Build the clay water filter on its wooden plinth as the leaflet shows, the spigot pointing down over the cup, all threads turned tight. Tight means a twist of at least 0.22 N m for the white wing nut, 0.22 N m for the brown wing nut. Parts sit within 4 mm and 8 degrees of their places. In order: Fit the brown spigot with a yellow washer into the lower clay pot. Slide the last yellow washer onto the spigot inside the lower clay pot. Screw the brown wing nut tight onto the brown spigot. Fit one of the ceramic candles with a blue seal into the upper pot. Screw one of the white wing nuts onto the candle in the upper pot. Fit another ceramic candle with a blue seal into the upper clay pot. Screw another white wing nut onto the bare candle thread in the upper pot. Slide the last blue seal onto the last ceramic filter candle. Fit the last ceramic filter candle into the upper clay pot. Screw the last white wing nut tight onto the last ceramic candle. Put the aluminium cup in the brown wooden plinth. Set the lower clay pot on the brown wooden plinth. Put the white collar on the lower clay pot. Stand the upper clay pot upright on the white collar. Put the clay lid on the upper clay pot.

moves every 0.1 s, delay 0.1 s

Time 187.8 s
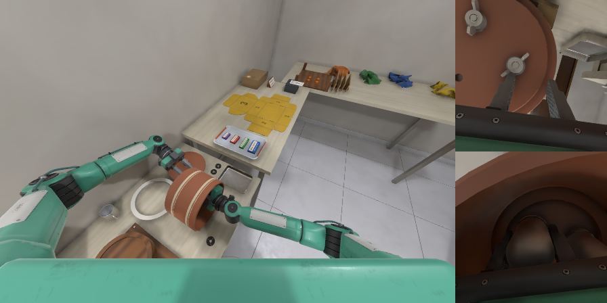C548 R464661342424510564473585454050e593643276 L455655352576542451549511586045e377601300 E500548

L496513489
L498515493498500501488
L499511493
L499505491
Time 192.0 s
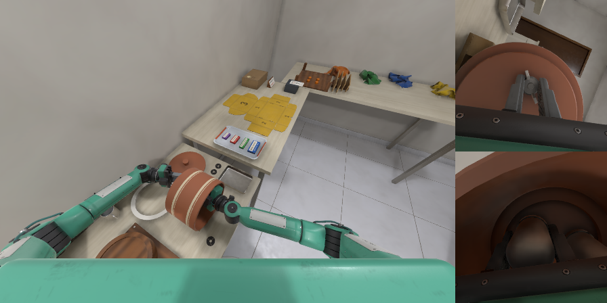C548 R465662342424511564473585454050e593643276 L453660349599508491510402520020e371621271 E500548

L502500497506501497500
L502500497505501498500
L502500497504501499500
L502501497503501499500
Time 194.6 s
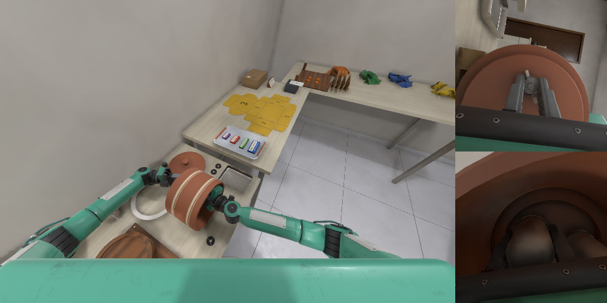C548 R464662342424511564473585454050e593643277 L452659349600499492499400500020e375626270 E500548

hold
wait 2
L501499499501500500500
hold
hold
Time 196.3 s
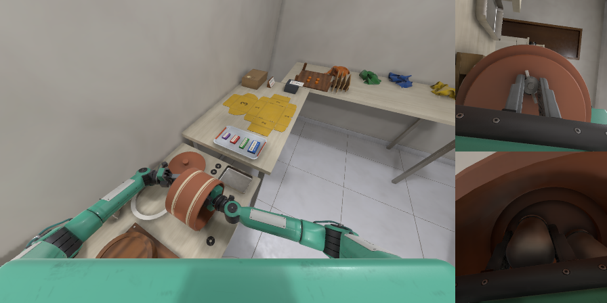C548 R464662342424510564473585455050e593643277 L452659349600496492496400494020e376627269 E500548

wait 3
R501499499499501500500
hold
L501499499502500499500
L501498499504500498500
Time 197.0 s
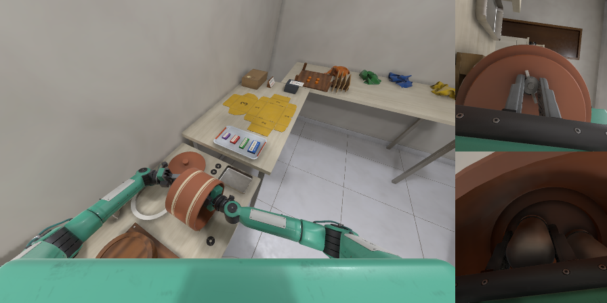C548 R464662342424510564473585455050e593643277 L452659349600496492496400494020e376627269 E500548

L501498499505500497500
L501498499505500497500
L501499499504500498500
hold
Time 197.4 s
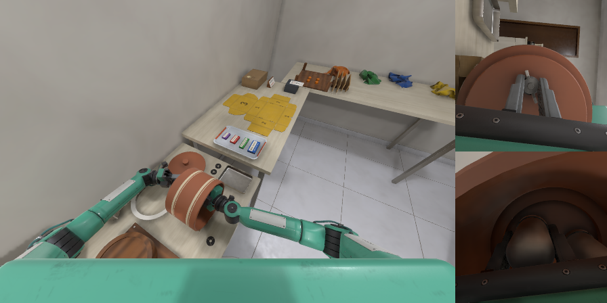C548 R464662342424511564473585455050e593643277 L452659349599494492493401490020e377628269 E500548

hold
R501499499500500501514 L501499499502500500515
hold
hold
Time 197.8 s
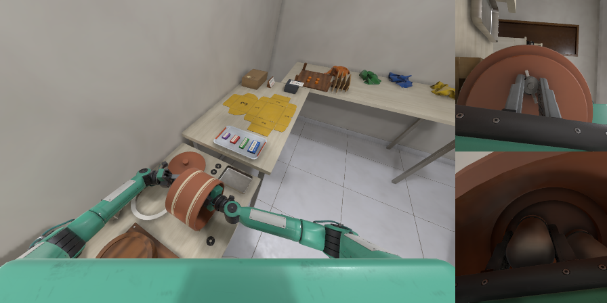C548 R464662342424510564473585455057e593643276 L452659349599493492492401489027e378629269 E500548

hold
R506499496 L497498501500500501500
R519499488 L486498507500500503500
R533499480 L480494511501500509500
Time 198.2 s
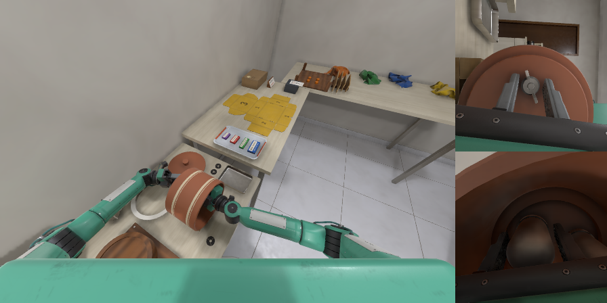C548 R465662342424510564473585454064e594643276 L452659349599494492493401488035e378628269 E500548

R543499475 L484484508501499518500
R548497473 L490473504500498524500
R549491475501498500500 L493465502499497526500e462455501
R546481482503495499500 L494461503499496527500
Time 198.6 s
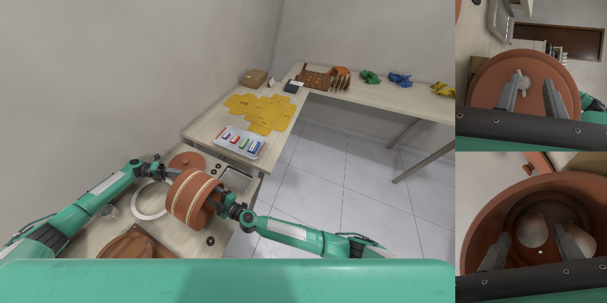C548 R482661332424511564473585454064e609640265 L445653353598517493516402488035e368619270 E500548

R540468493505492499500 L493459504500495527500
R534460500506490500500e538470499 L493460502501494525508
R530457504506489500500e530476494 L490463499502492523500
R528456504506488499500e517493474 L485466495503490522500
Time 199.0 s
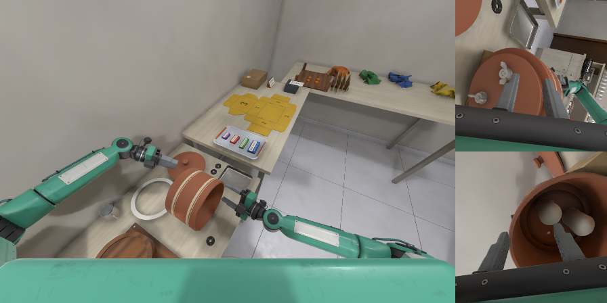C548 R499649328418508557479588457064e628629260 L442637354585553500553416490035e354598271 E500548

R529455503506487499500e504508460 L477469487505487522500
R531456503507486499500e500508467 L470471479506485521500
R529461501510482499500e499503486 L466475473507485520500
R527466501512478499500e499500503 L467479472507486519500
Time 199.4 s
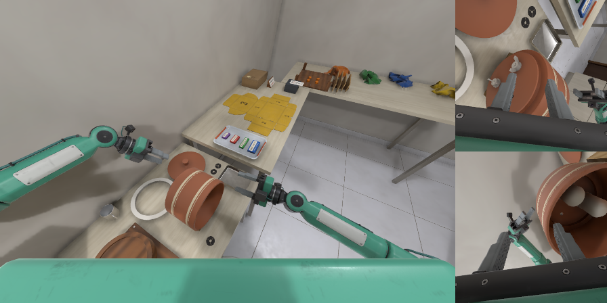C548 R512631330409505540488591461064e633627248 L433624349561577518579438498043e345580264 E500548

R525472501513476499500 L473482476506487517500
R522478500512476499500 L482485483505490513500
R521481500512476499500 L491491491503494507500
R522482499512476499500
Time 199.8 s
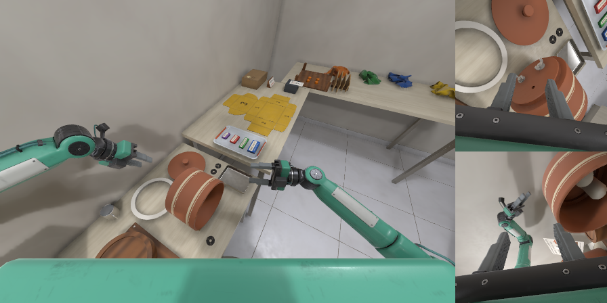C548 R521620331401503513500597475064e633626253 L422617340538586534590458508043e340567251 E500548

R522483498512475499500 L500499499
R522483498512476498500
R522483498512476498500
R522485498511478498500
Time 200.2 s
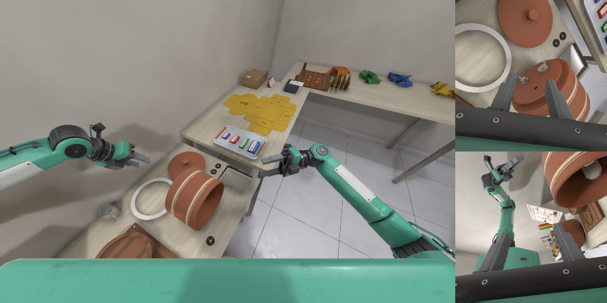C548 R531612330403506478508600493064e632622266 L420615339533587537591461511043e339566250 E500548

R520487499510480499500
R516490499508484499500
R509494498504491499500
hold
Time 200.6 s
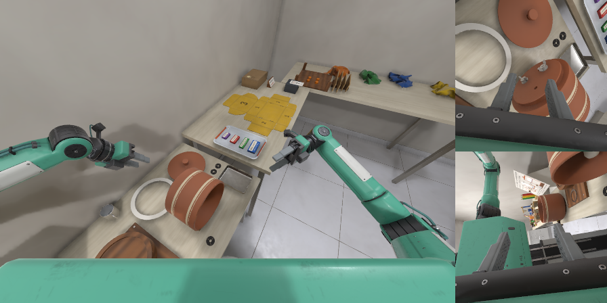C548 R540606330415514449509599513064e629618278 L420615338533587537591461511043e339566249 E500548

hold
R500499499
hold
hold
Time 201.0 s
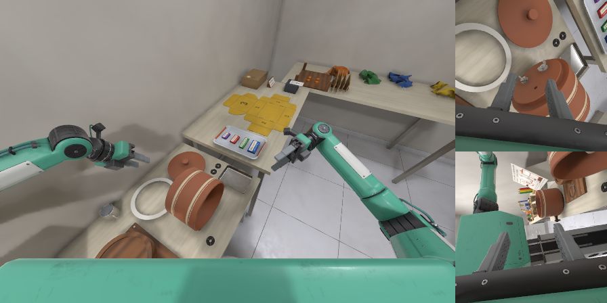C548 R541605330417515447509599514064e629618279 L420615338533587537591461510043e339566250 E500548

R499500499 L501500499
hold
L502499499
R500500499
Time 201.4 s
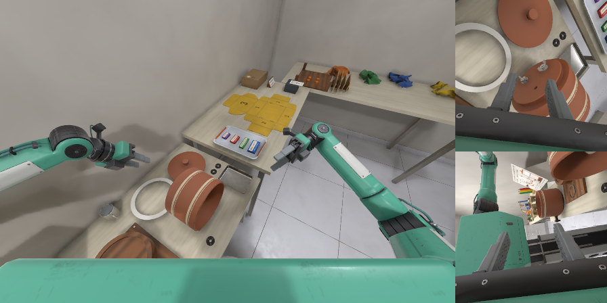C548 R540605330417515447509599514064e629618279 L420615338533587537591461511043e339566250 E500548

hold
hold
B499500502
B497502508
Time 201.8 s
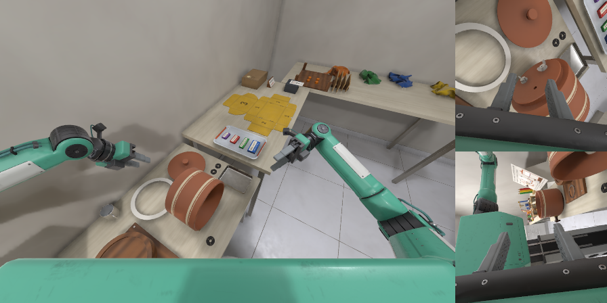C548 R540606330417515447509599514064e629618279 L421615338533587537591461510043e340566250 E500548

R501499498501500500500 B494504516
B490505524
B486506531
B483508538
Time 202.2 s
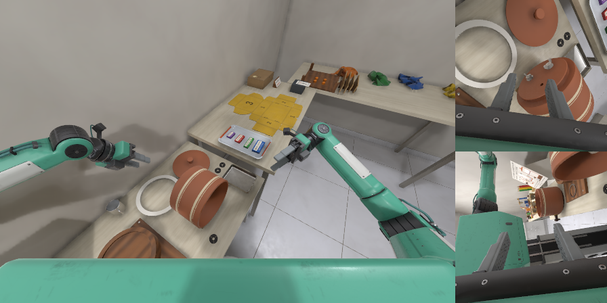C548 R540606330417516447509598515064e629618278 L420615338533587536591461511043e339566249 E500548

L500499498 B481510546
B478511554
B476512559
B473513565
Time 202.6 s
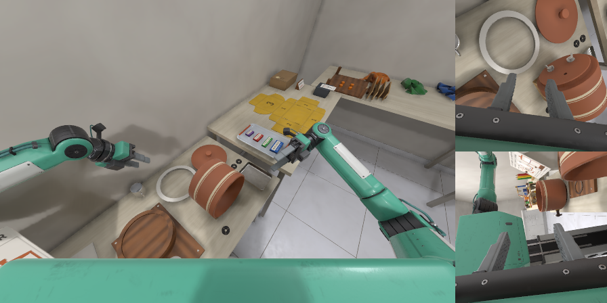C548 R540606330417516447509598515064e627618280 L420615338533587537591461511043e338566245 E500548

B471514569
B469514573
B467515577
B466515580
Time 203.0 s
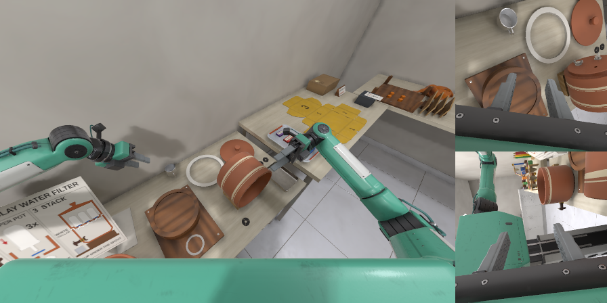C548 R540606330417516447509598515064e629618279 L421615338533587537591461511043e340566249 E500548

B465516582
B465516584
L500500498500500501500 B464516585
B464516584
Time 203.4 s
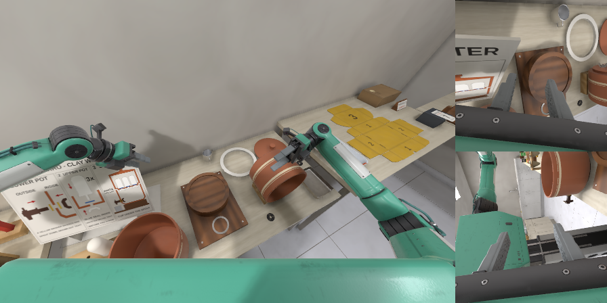C548 R540606330417516447509598515064e629618279 L421615338533587537591461510043e339566249 E500548

B465516582
B466516582
B467515579
B468515576
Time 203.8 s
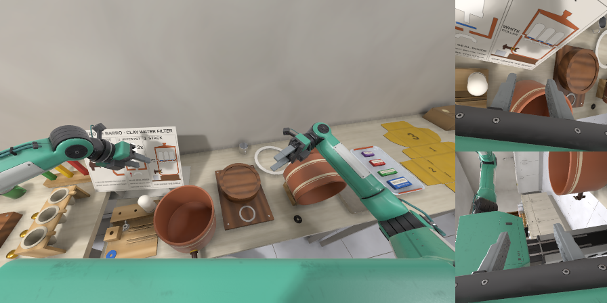C548 R541606330417516447509598515064e629618279 L421615338533587537592461510043e340566250 E500548

L501498499 B469514572
B471513568
B474512562
B477511556
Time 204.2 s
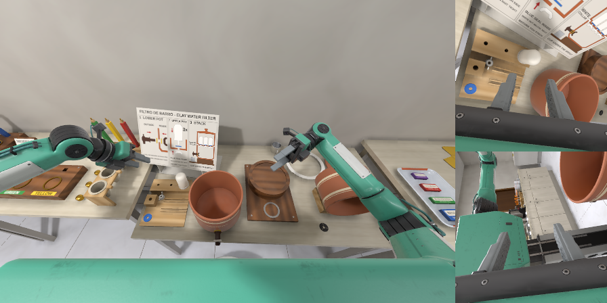C548 R541606330417516447509598515064e629618279 L421615338533587537592461510043e340566250 E500548

B479510550
B482509543
B485508535
B488506528
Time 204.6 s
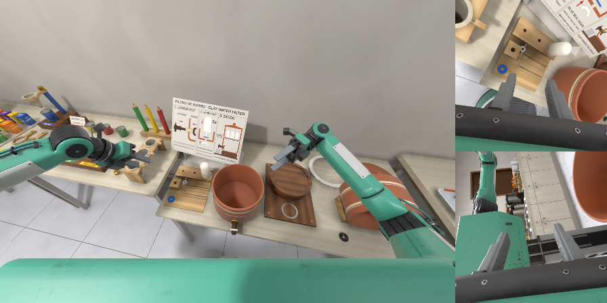C548 R541606330417516447509598515064e629618279 L421615339533587537592461510043e340566250 E500548

B492504521
B495503513
hold
hold
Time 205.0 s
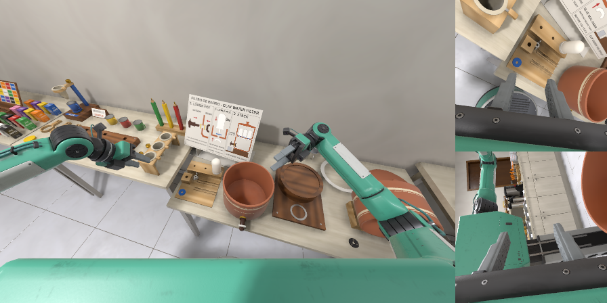C548 R541606330417516447509598515064e629618280 L421615339533587537592461510043e340566251 E500548

hold
hold
L500499498
hold
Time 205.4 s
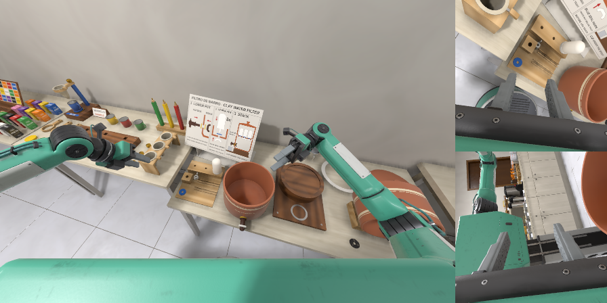C548 R540606330417516447509598515064e629618279 L420615338533587537592461510043e339566250 E500548

hold
hold
R489507508502503492500
R476516518503506484500
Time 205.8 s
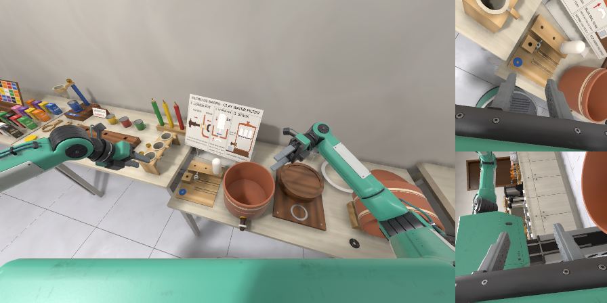C548 R540606330417516447509598515064e629618279 L420615338533587537592461510043e340566250 E500548

R467520525504508479500
R465523527504510477500
R465523527505510476500
R466523528506510475500
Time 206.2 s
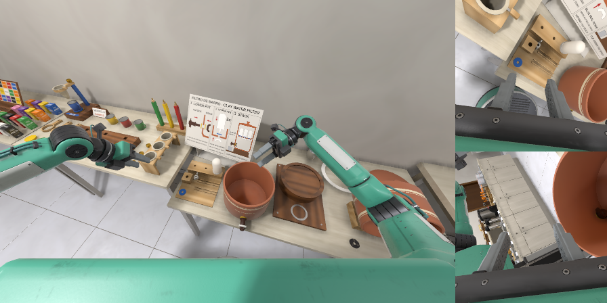C548 R526616341421545459542589517064e624615289 L420615338533587537592461510043e340566250 E500548

R467522528506510476500
R467522528505511476500
R468524527505511476500
R469525526506511476500
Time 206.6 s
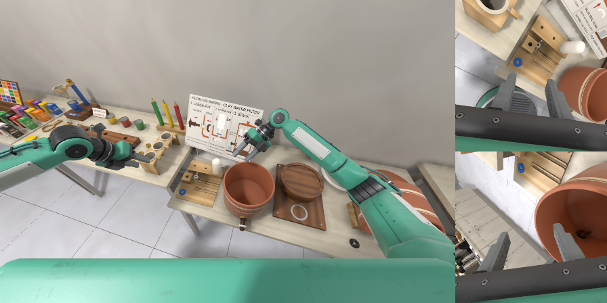C548 R512626353437573473573567514064e613609304 L420615338533587537592461510043e340566250 E500548

R469527526506511476500
R470529525506511476500
R470532525506511476500
R471532524506511476500
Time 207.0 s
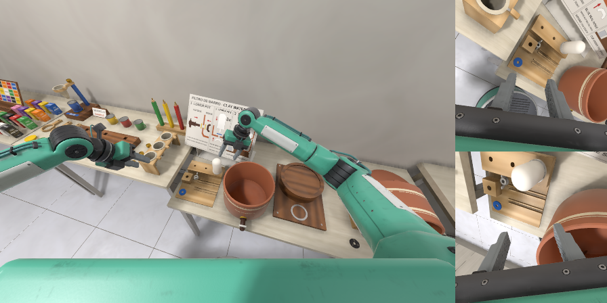C548 R500636363460591486591541506064e595603317 L420615338533587537592461510043e340566250 E500548

R473529522506510478500
R477525518506509481500
R483519513505507486500
R489511509503505490500
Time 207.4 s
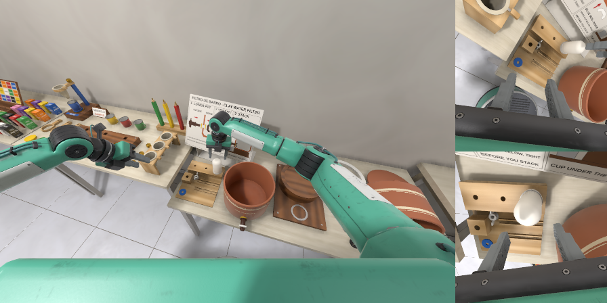C548 R488649373490600497599509494064e572599325 L421615338533587537592461510043e340566250 E500548

R495505504
R499501500501501498500
hold
R501499499
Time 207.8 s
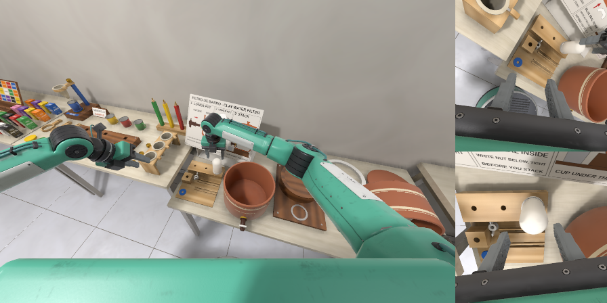C548 R485653376500600500599500490064e564597326 L421615338533587537592461510043e340566250 E500548

hold
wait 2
R502499499
hold
hold
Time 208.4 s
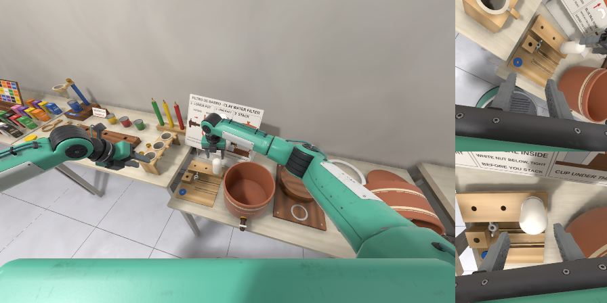C548 R485653376500600500599500490064e564597326 L421615338533587537592461510043e340566250 E500548

hold
R503515499
R505532500499499501500e498511495
R505540499e495513494
R502537500
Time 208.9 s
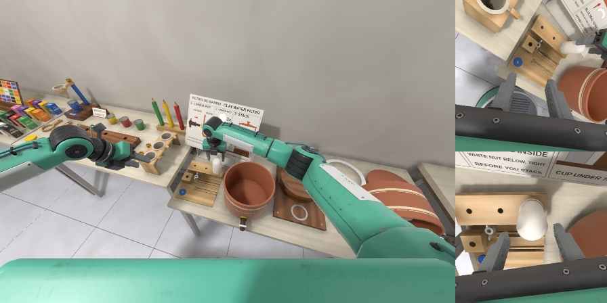C548 R486659376500600500600500490064e564600325 L421615338533587537592461510043e340566250 E500548

R500531499
R501523498501500500500
R501512499
R501503499500500500460
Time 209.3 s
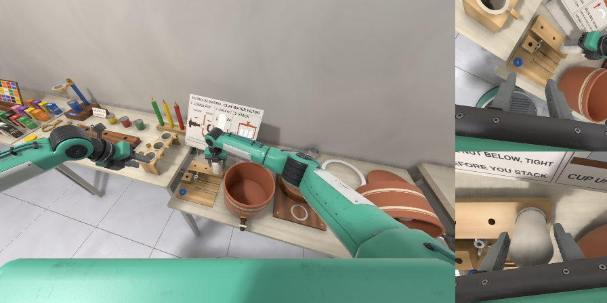C548 R486674376500600500600500491064e561605322 L421616338533587537592461510043e340566250 E500548

R500498499500500500460
R500498499500500500460
R501499499500500500490
R501496499500500500490 L502501500500500500506
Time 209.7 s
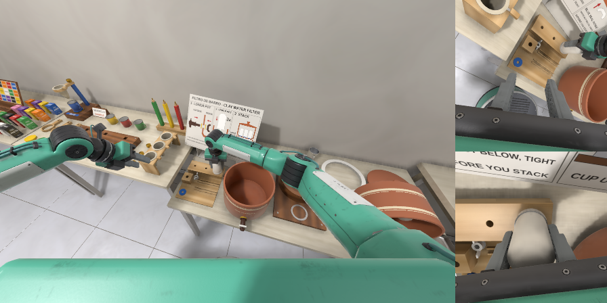C548 R486675376500600500600500491049e561605322 L421615338533587537592461510043e340566250 E500548

R501480499501500500490 L506515506498499502500
R502462498500501502500 L512530512497497504500
R507452493493506507500 L517543513497495506500
R514451487487511513500e530494502 L521549510498493509500
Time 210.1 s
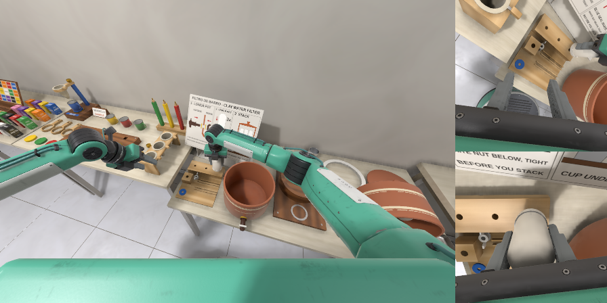C548 R487664376498600499599502489049e564603323 L424624342529589535593465514049e342572255 E500548

R518453482484513517500e537499498 L525549505499492510500
R521456480483514518500 L529547502500492510500
R522459479483514517500 L528547500500492510500
R522461479483514517500 L525548501501492510500
